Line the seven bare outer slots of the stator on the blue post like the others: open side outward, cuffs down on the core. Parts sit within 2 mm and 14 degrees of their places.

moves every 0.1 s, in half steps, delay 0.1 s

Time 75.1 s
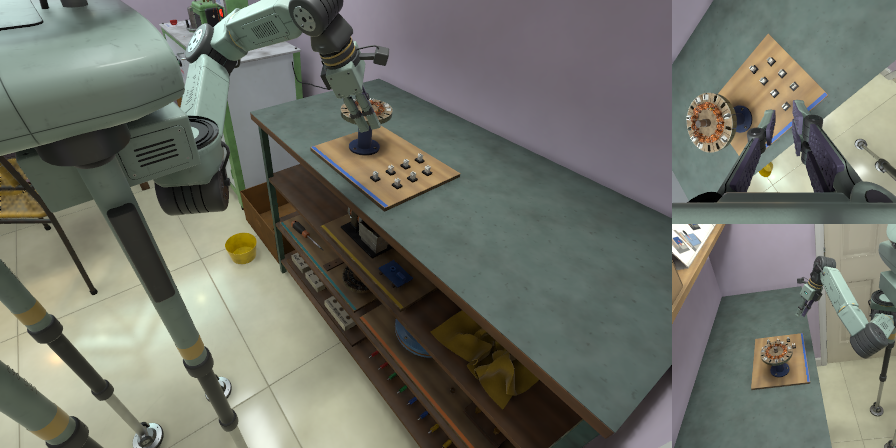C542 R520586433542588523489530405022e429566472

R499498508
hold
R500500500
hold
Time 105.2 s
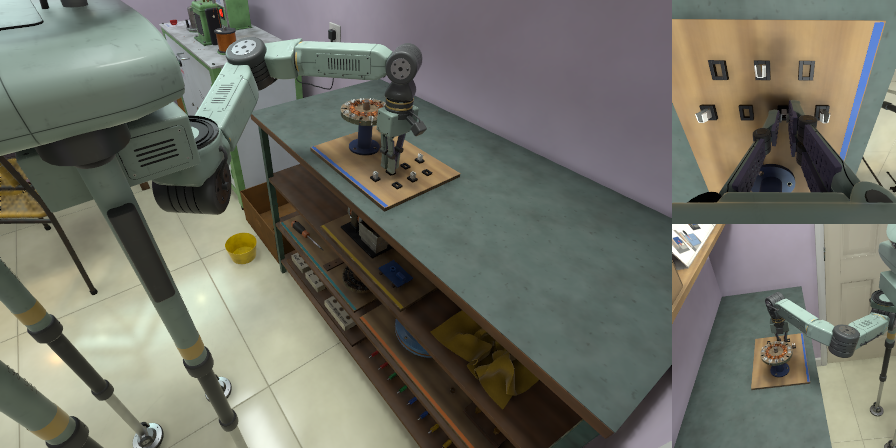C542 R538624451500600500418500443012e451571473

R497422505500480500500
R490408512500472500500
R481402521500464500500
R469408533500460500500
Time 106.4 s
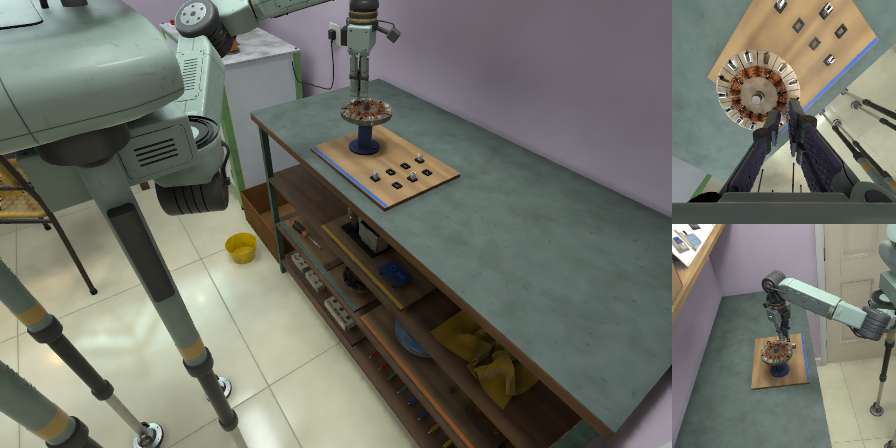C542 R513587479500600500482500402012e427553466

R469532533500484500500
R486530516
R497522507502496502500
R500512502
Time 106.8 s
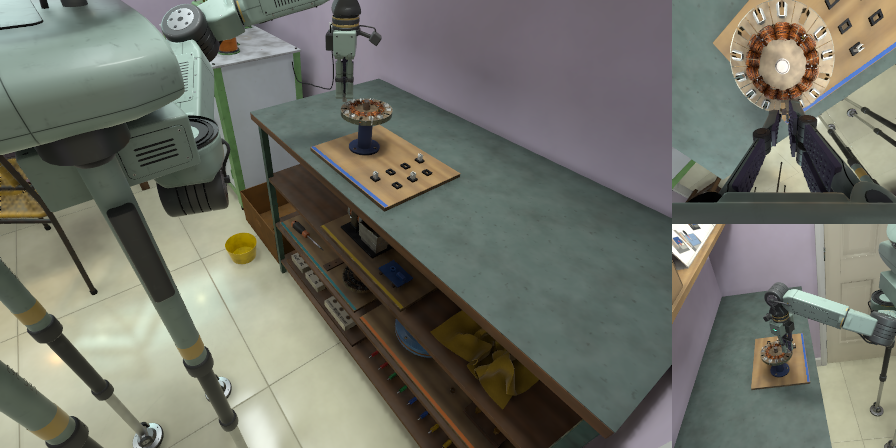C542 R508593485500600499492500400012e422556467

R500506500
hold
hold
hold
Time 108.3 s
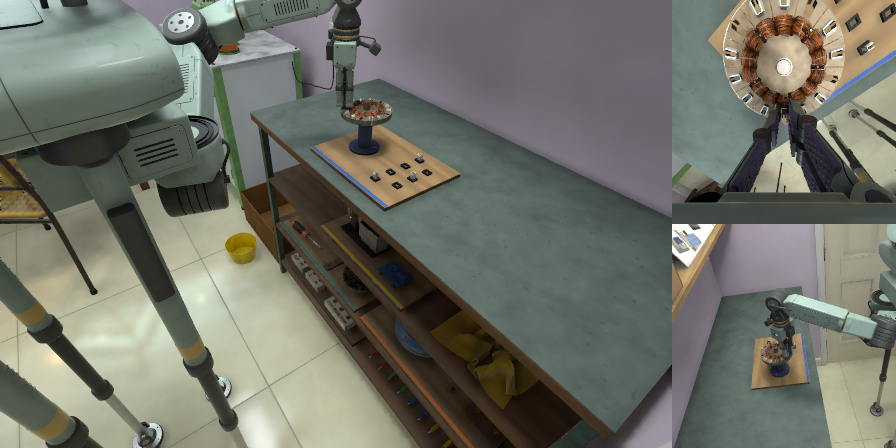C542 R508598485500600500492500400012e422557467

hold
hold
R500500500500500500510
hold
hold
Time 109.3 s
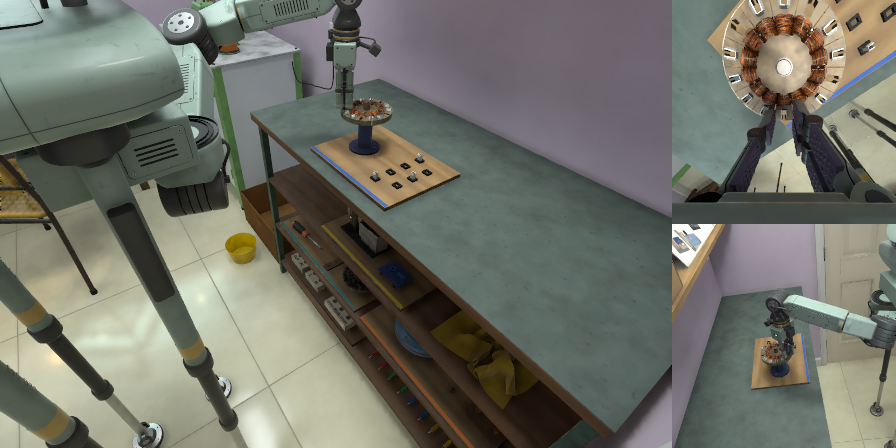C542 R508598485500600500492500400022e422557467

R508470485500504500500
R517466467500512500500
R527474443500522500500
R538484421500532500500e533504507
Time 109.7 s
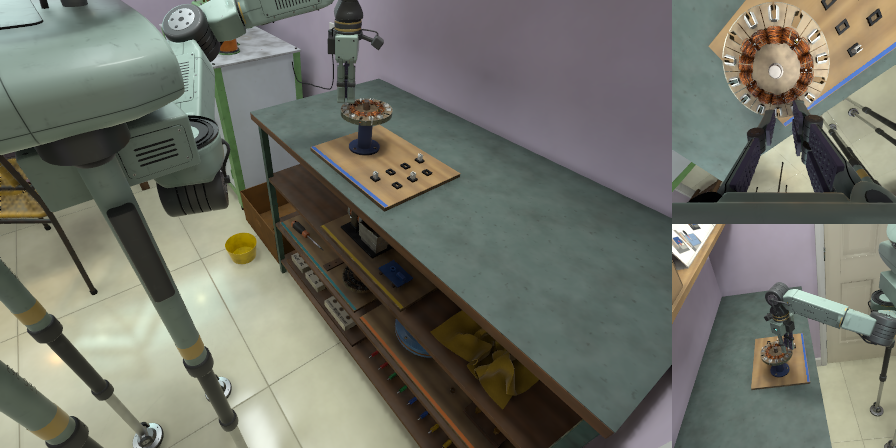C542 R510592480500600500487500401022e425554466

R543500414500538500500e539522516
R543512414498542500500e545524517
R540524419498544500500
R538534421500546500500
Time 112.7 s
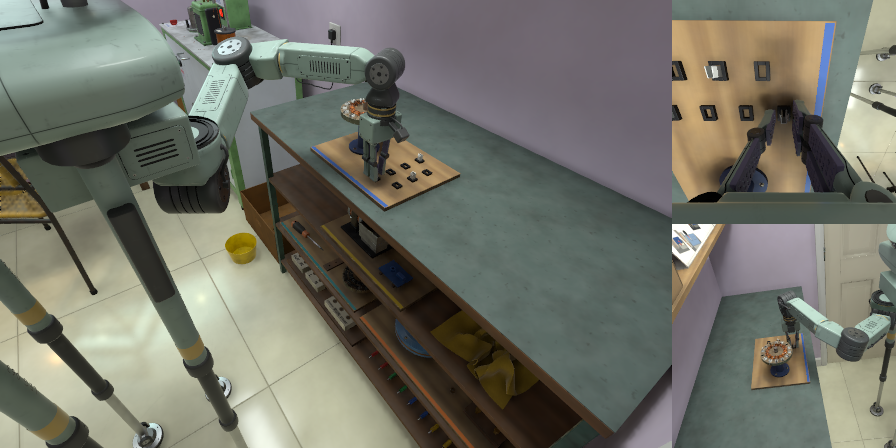C542 R528626444500600500418500443018e443573475

hold
hold
hold
R500486500500500500497
R500470502500502500500
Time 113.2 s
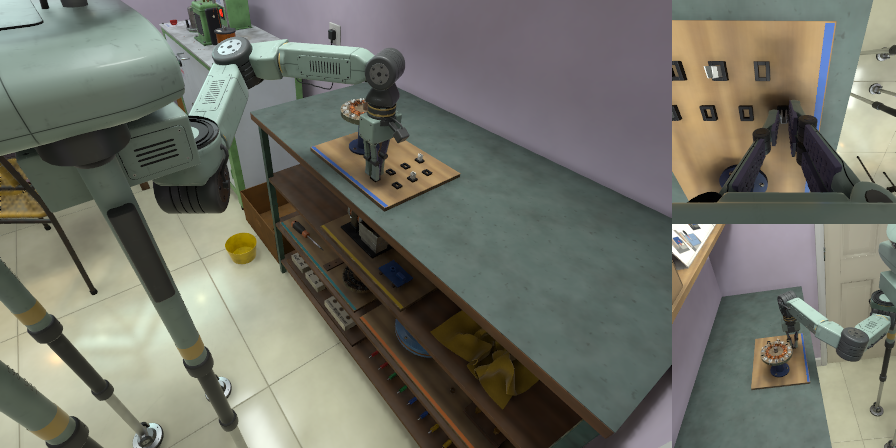C542 R528626444500600500418500443012e443572475

R499450504500512500500
R497434507500526500500
R494422515500538500500
R490420526500546500500
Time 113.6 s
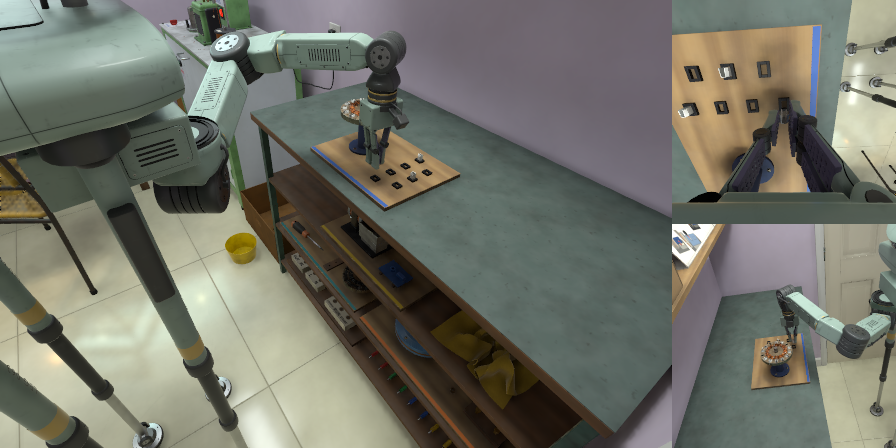C542 R527614445500600500411500455012e443569473

R488426536500550500500
R485432543500552502500
R482442551500552502500e483478493
R479450558500552500500e476476492
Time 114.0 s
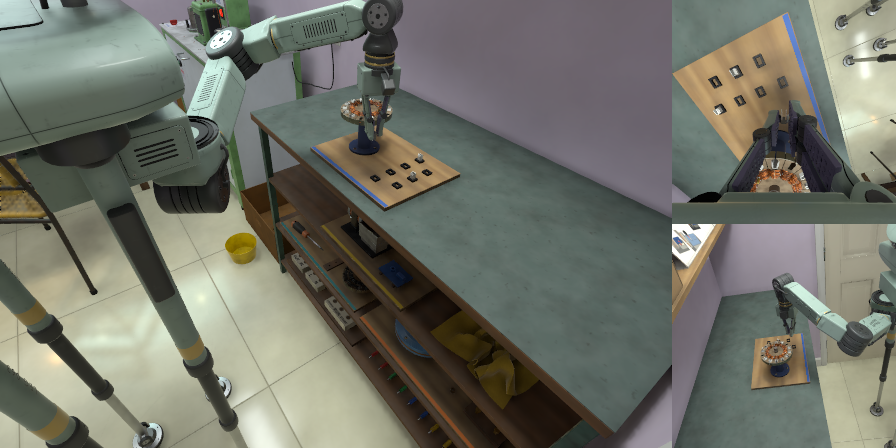C542 R524598453500600500400500490012e440566472

R474458567500548500500e477492498
R475472569500542500500e477494498
R481494556502530502500e475486494
R487512534502518502500e481492497
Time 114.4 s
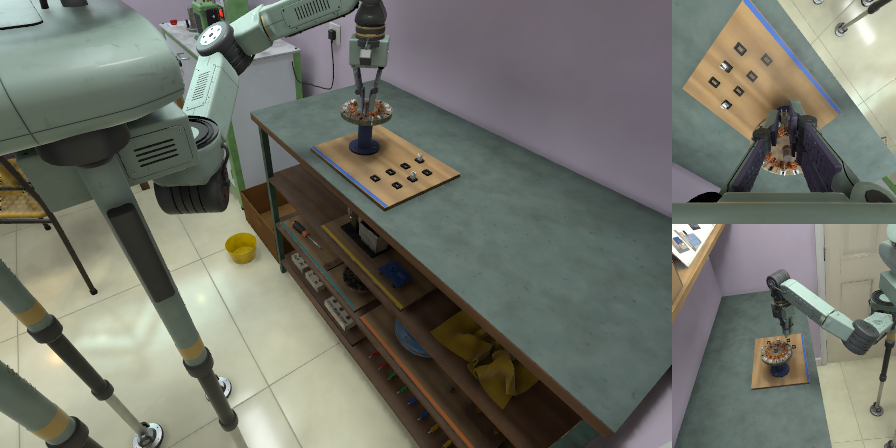C542 R519591467500600499403501523012e435564472

R494516515502510500500
R499516506
R500512500
hold
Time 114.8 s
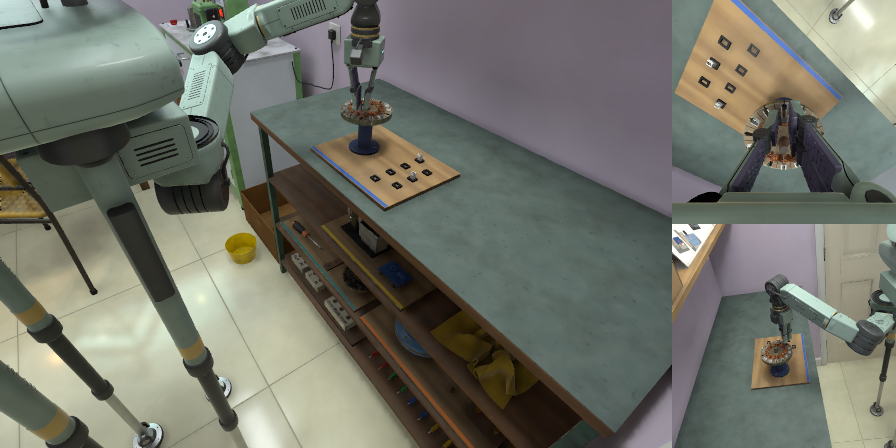C542 R518594470500600500404500529012e433565472

R500504500
hold
R500500500
hold
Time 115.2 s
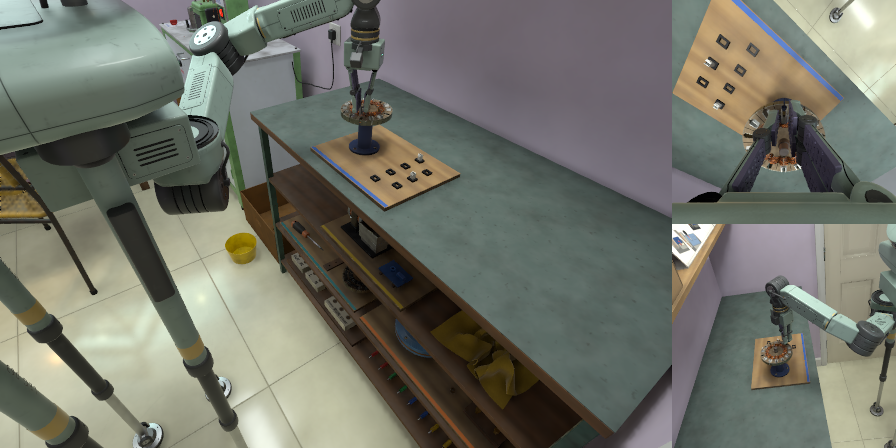C542 R518595470500600500404500529012e433565472

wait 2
R500502500
R500504500
R500508500
R500510500
R500512500
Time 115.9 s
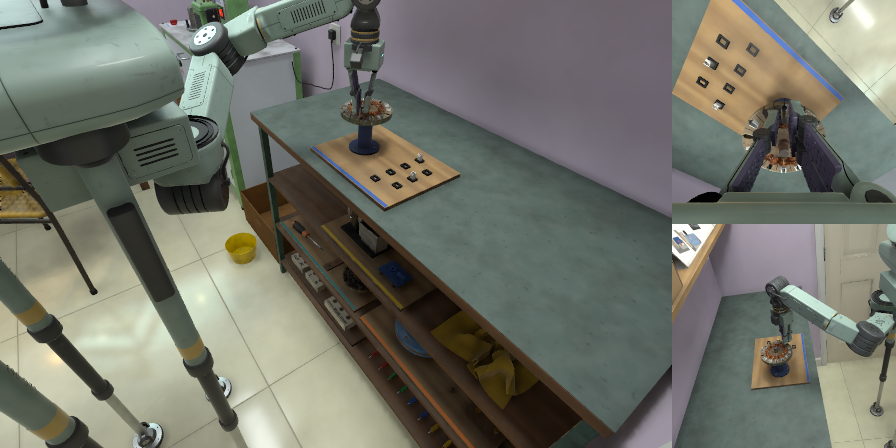C542 R518596470500600500404500529012e433565472

R500512500
R500510500
R500506500
hold
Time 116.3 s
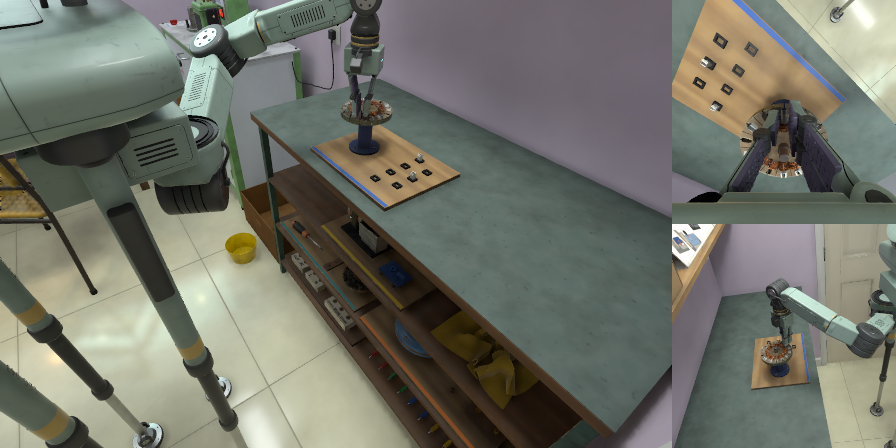C542 R518598470500600500404500529012e433567473

R500502500
hold
hold
R500500500500500500510
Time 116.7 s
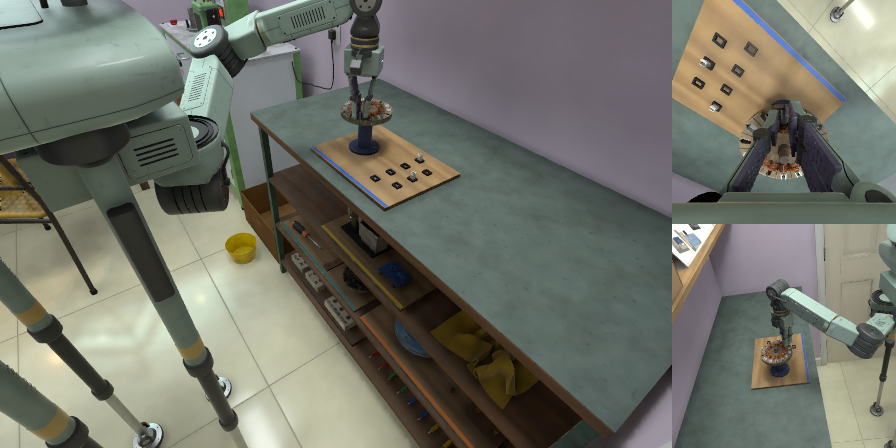C542 R518598470500600500404500529012e433567473

hold
hold
hold
hold
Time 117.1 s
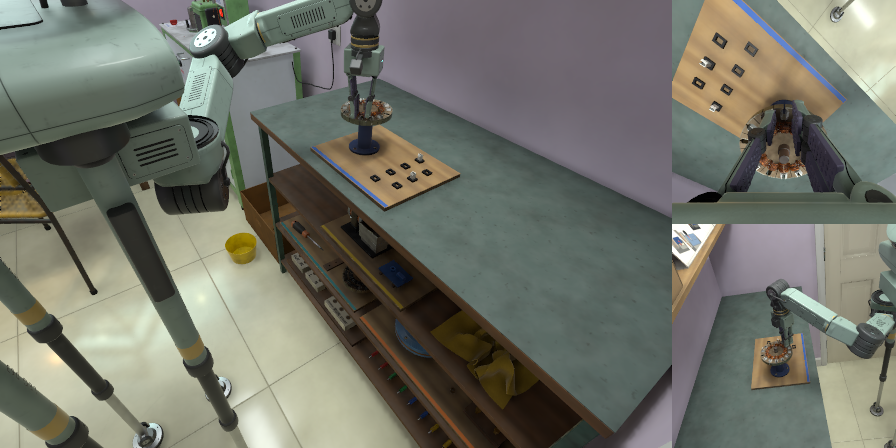C542 R518598470500600500404500529022e433567473

hold
R500488500
R504476497
R516468487500494500500
R530474475500484500500
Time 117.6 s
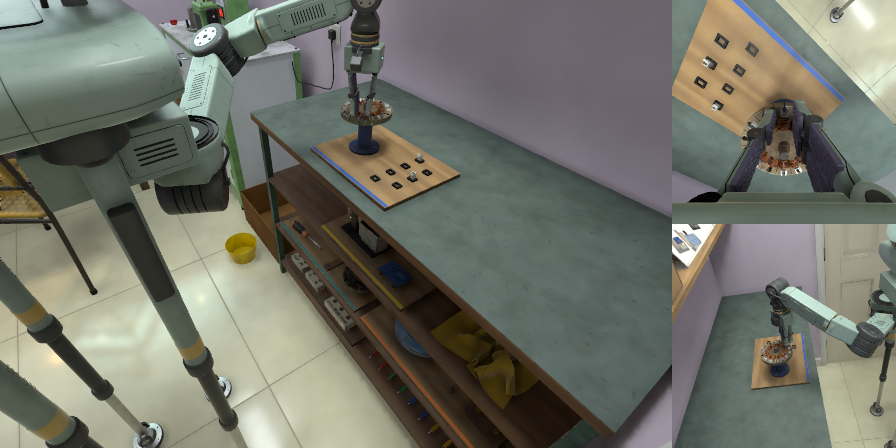C542 R519595469500600500404500528022e435564472

R552490459500472500500
R570512446500460500500
R576528443500452500500
R572538444500448500500
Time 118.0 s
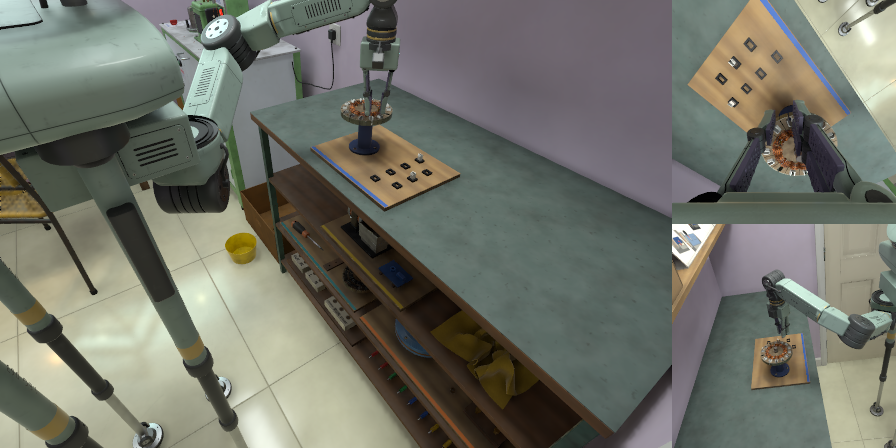C542 R531594460500600500400500506022e447560469

R566546447500448500500
R561552450500448498500
R558564454500450498500e555528499
R551570462500454498500e551540504
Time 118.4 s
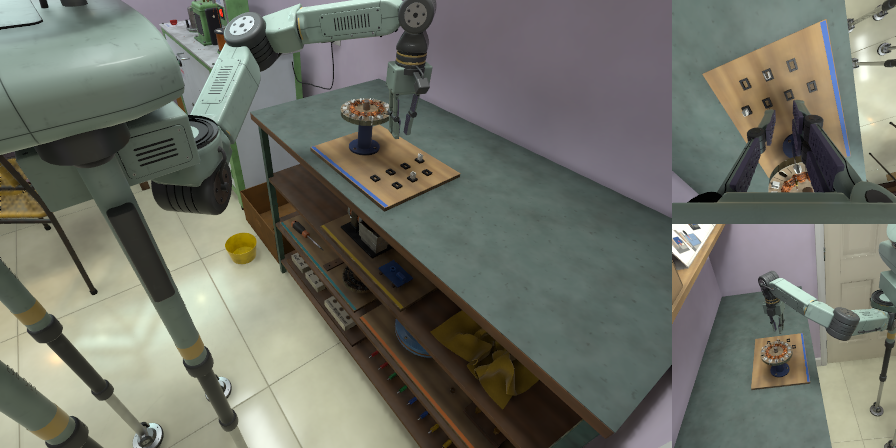C542 R544604449499600500405500468022e459561467

R538572472500462498500
R523564482500472498500
R509546492500484498500
R502530498
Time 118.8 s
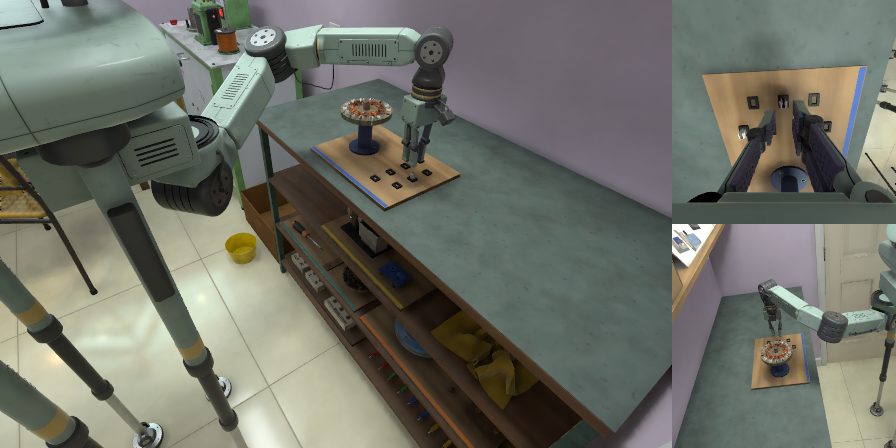C542 R551619444500600500416500445022e465567468

R500516500500498500500
R498508500
hold
hold
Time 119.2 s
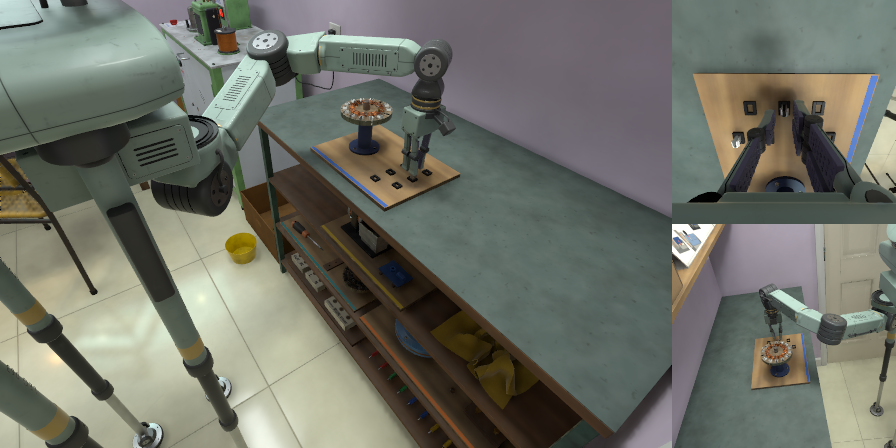C542 R551622443500600500417500444022e465568468

hold
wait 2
R502506500
R502514500
R500518500
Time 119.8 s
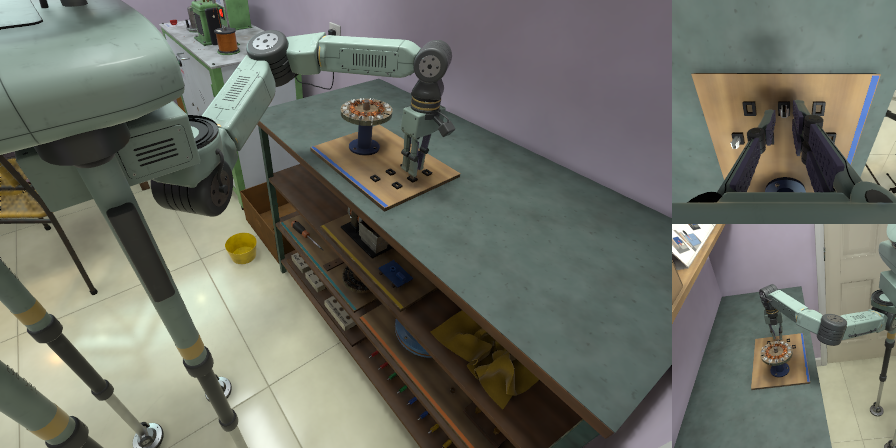C542 R552623443500600500417500444022e465568468

R500518500
R500512500
R500506500
R500502500
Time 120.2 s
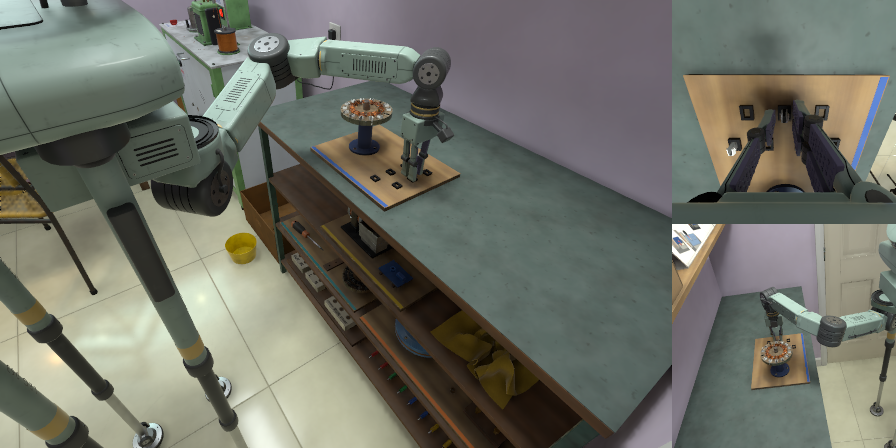C542 R552626443500600500417500444022e465570469

hold
R500500500500500500488
hold
hold
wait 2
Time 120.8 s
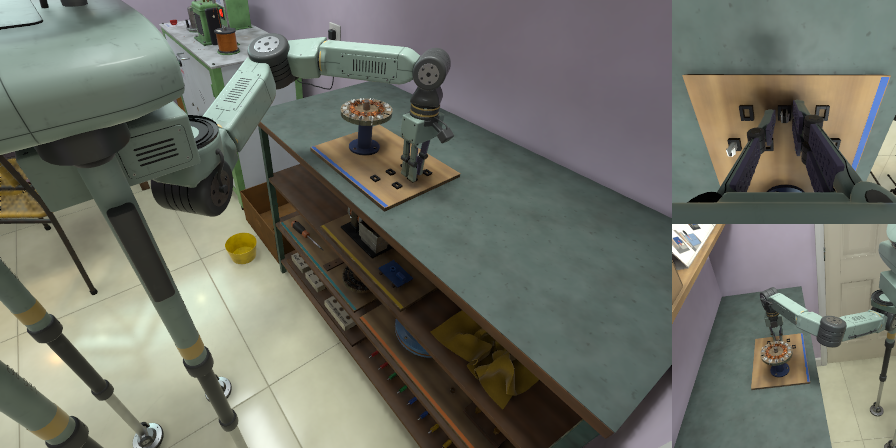C542 R552626443500600500417500444020e465570469

hold
hold
hold
R500488500500500500497
R500472500500496500500
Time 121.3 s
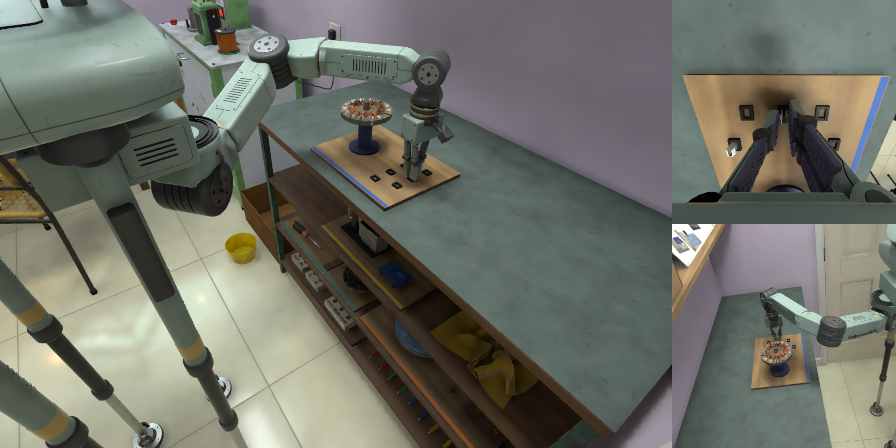C542 R552626443500600500417500444012e465569469

R499452504500486500500
R496438511500472500500
R491432522500460500500
R489432534500452500500e485478494
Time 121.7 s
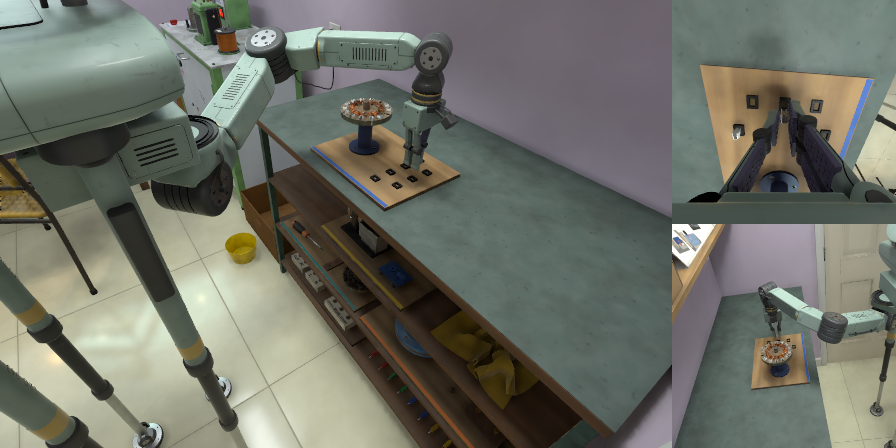C542 R551615445500600500426500433012e464563467

R485438543500448500500e484492501
R483450547500446500500e482490501
R482458550500444500500
R482464550500446500500
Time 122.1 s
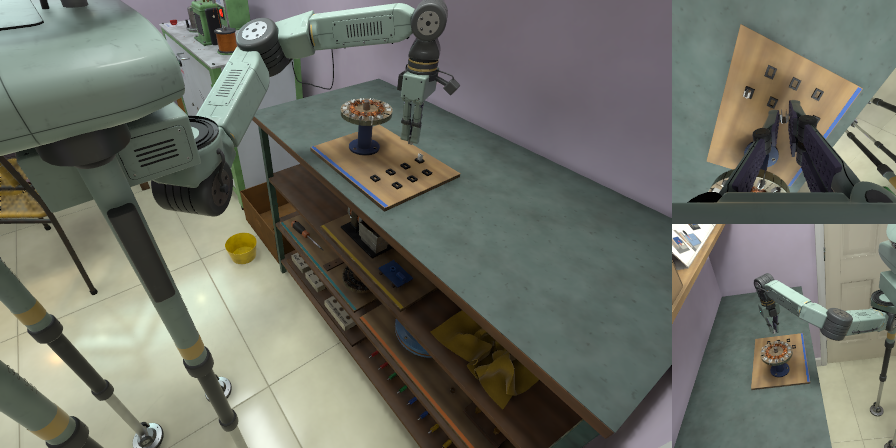C542 R548602454500600500457500409012e459560467

R482468551500446502500
R480470554500444502500
R480472554500444500500e486500502
R479474556502444500500e489508506
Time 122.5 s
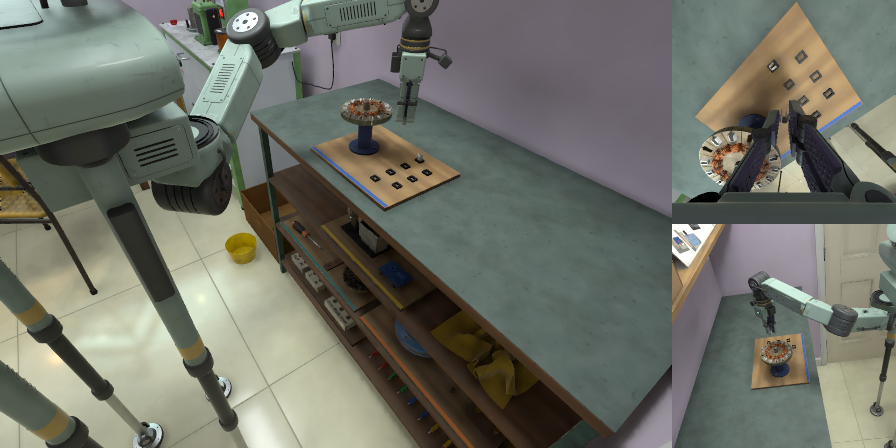C542 R544596465500600500497499400012e456557466

R479478558502446500500
R479480560500446500500
R478484562500446500500
R476486567500446502500
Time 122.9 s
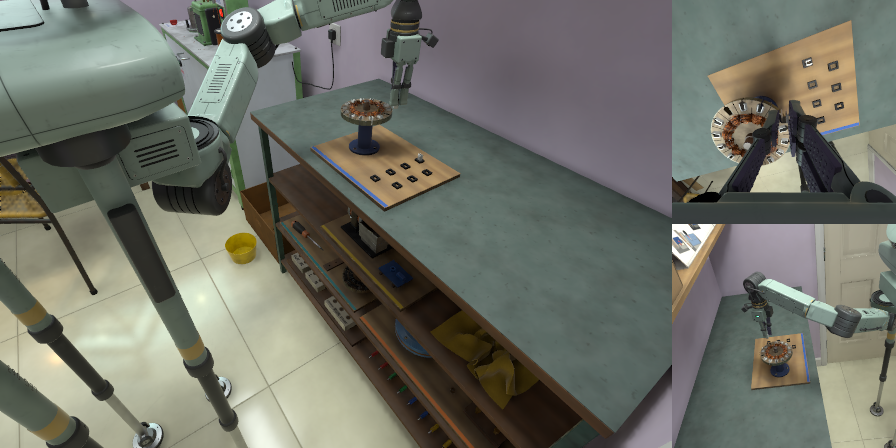C542 R539591478500600499536499407012e453556466

R475492571500448502500
R475500569502454500500
R480512554502466500500
R488520536502476500500
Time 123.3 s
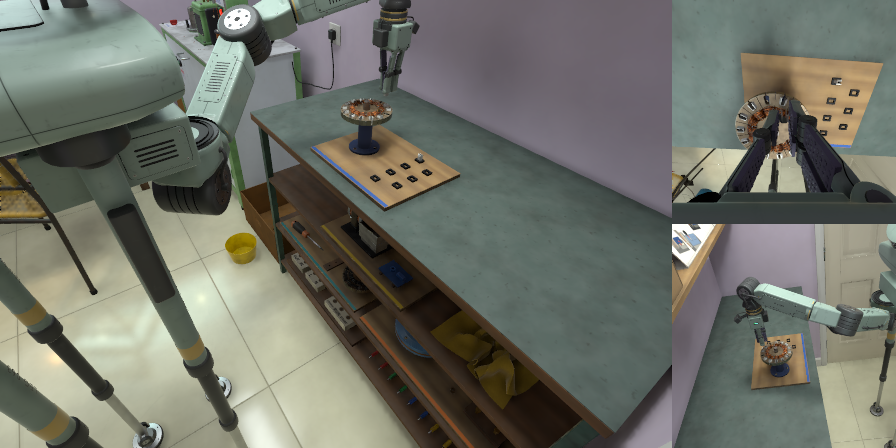C542 R534590492500600500567500426012e452556466

R495522517500486500500
R497518507
R498510500
R500506500502500500500
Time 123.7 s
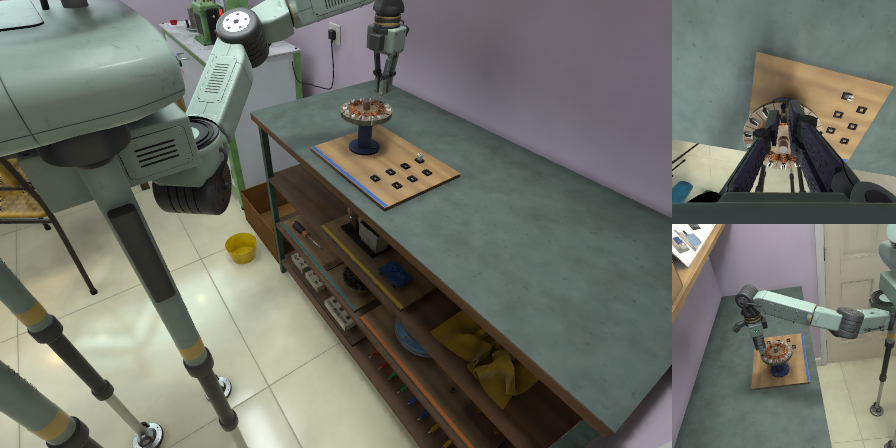C542 R533594495500600499573500432012e451557467

hold
hold
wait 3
R500502500
R500506498
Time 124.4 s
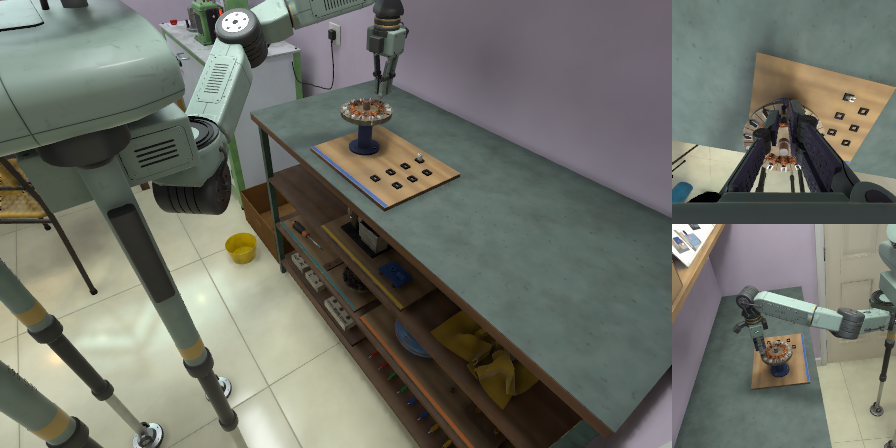C542 R533595495500600500573500432012e450557467

R500508498
R500510500
R500512500
R500512500
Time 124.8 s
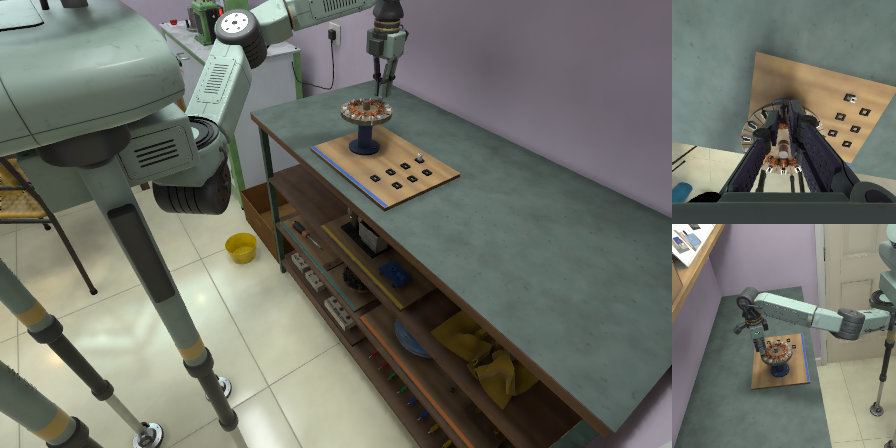C542 R533597495500600500573500432012e450558468

R500510500
R500508500
hold
hold
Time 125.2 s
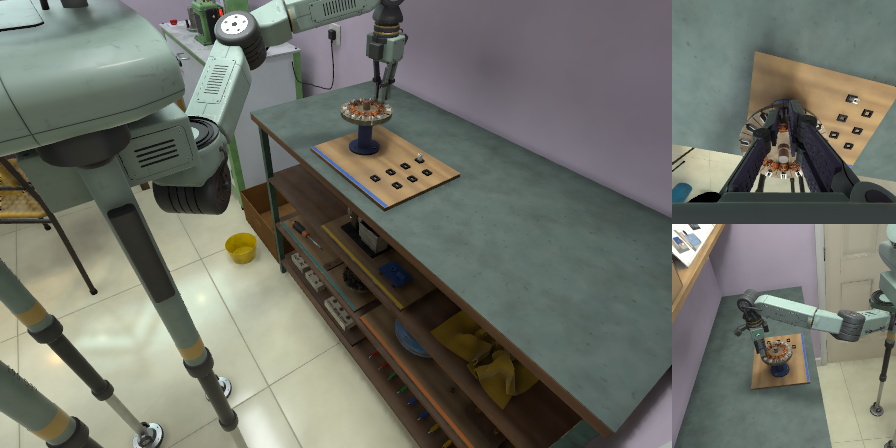C542 R533598495500600500573500432012e449559468

R500500500500500500510
hold
hold
hold
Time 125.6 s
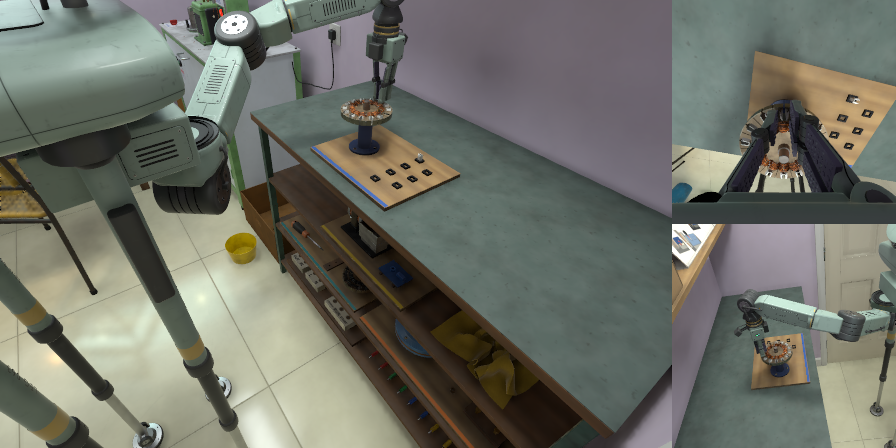C542 R533598495500600500573500432021e449559468

hold
hold
R502490500
R504480497500498500500
R510470488500492500500
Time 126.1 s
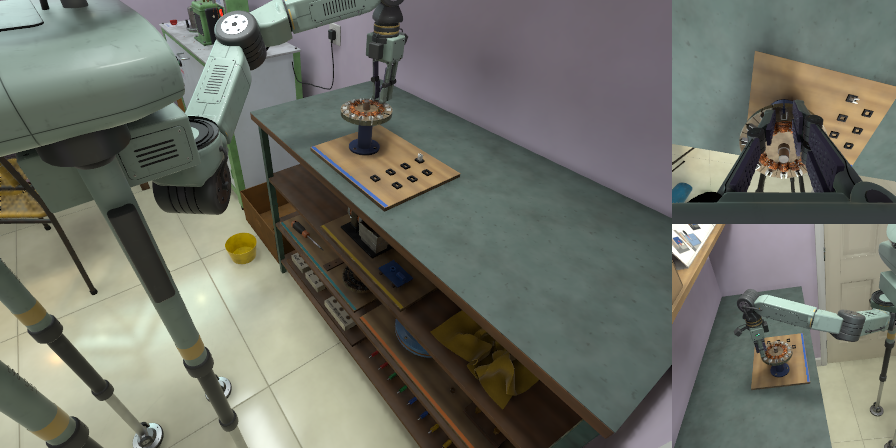C542 R533597495500600500573500432022e450558468

R521470476500482500500
R536478460500468500500
R548492448500458500500
R552506445500450500500e540504494
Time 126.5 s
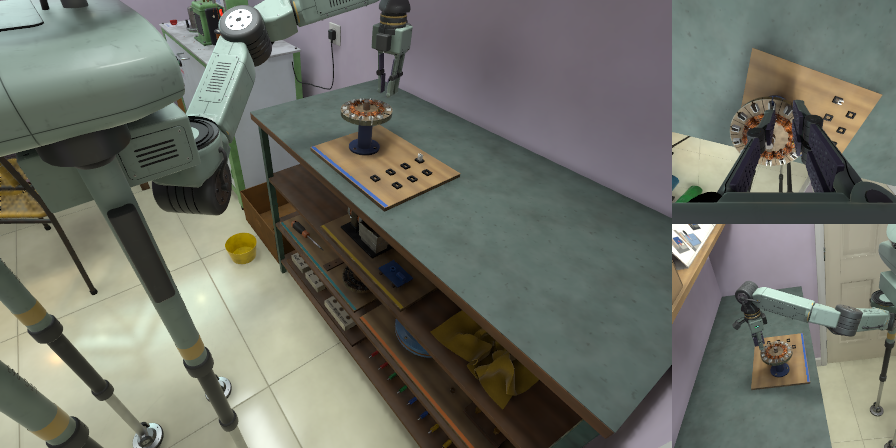C542 R538592489500600500584500445022e456555465

R548514448500446500500e540514500
R543522453500446500500e532508495
R543524453500446500500
R540528457500446500500e527506494
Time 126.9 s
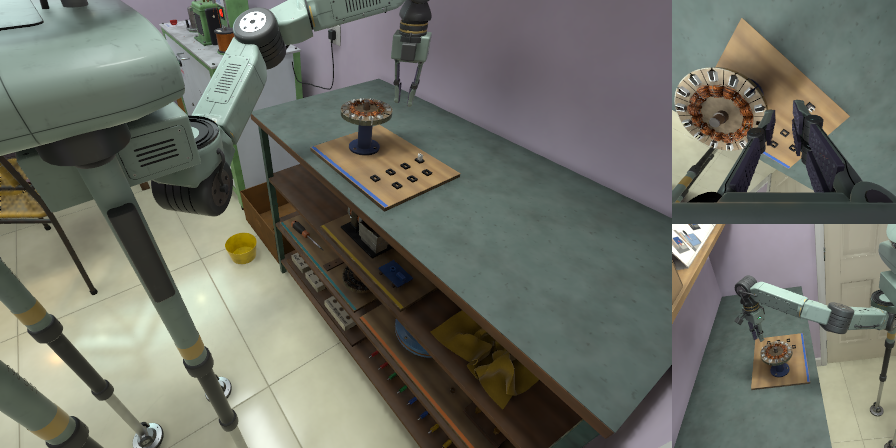C542 R548595478500600500598500481022e463556463

R536536460500446500500e527524504
R535546464500446498500e523526506
R531550469500448498500
R524558474500448500500
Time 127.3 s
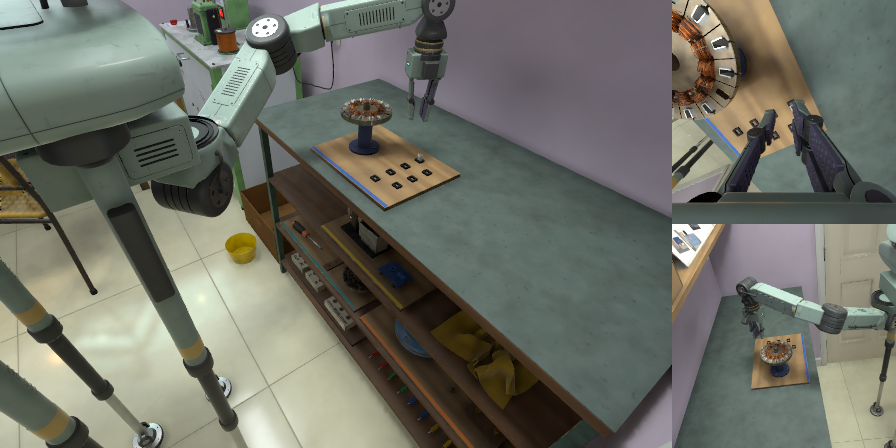C542 R556603470500600500598500520022e468560464

R519566479500452500500
R512564488500460500500
R505558493500468498500
R502540498500480498500
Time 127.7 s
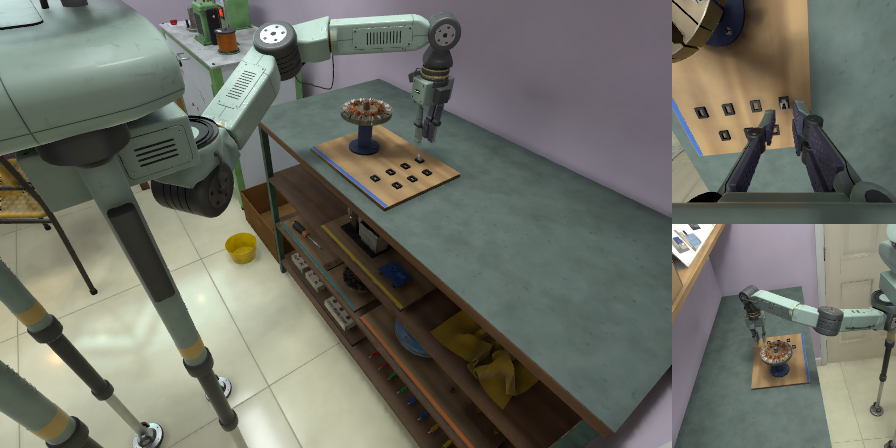C542 R560617466500600500586500551022e470564465

R500526500498490500500
R500514500
R500508500500500500500
hold
